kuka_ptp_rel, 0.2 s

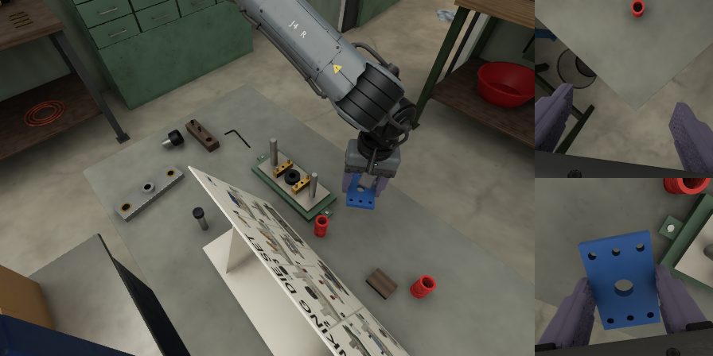R joints 22 53 -71 108 -57 -46 -49, 251 -246 90, 0 0 -100, -13 -99 0, 58. L joints 94 11 -115 98 -58 -3 -107, 452 -8 308, 9 -13 -99, -97 20 -11, 94. Torso joints 670. Base. Camera 643 -398 627, -60 -9 -79, -8 100 -5

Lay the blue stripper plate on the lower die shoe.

R: PTP_REL {A1 0.32, A2 8.13, A3 -1.05, A4 8.84, A5 -0.06, A6 1.13, A7 -9.98}
R: GRIP(47.7)
L: PTP_REL {A1 0.00, A2 0.04, A3 -0.01, A4 0.06, A5 -0.01, A6 -0.01, A7 0.01}
